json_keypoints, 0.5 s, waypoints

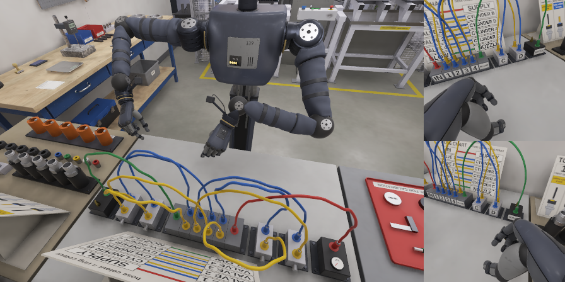R 411 -351 129, 1 50 -87, 100 -1 0, 18, tips 15 24 124, 15 70 126, 7 43 74, -10 40 66, -22 39 59. L 415 -94 81, -1 -50 -87, -100 2 0, 18, tips 15 -24 124, 15 -69 125, 6 -44 74, -10 -40 66, -21 -39 60. Base. Camera 940 94 674, -69 -20 -70, -24 97 -4
{"right": {"points": [410.3, -411.4, 233.1, 392.3, -351.0, 129.2, 430.3, -351.5, 129.3], "thumb": [14.9, 23.8, 124.5], "index": [15.3, 70.0, 125.7], "middle": [6.6, 43.4, 74.1], "ring": [-10.0, 40.4, 66.1], "little": [-21.6, 38.7, 59.4]}, "left": {"points": [416.2, -34.1, 184.8, 396.1, -93.9, 81.0, 433.6, -94.6, 80.9], "thumb": [15.1, -24.0, 124.3], "index": [15.4, -69.4, 125.1], "middle": [6.2, -43.6, 74.4], "ring": [-10.1, -40.4, 65.9], "little": [-21.4, -38.7, 59.7]}, "base": [0.0, 0.0, 0.000]}

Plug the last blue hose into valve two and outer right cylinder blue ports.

{"done": true}
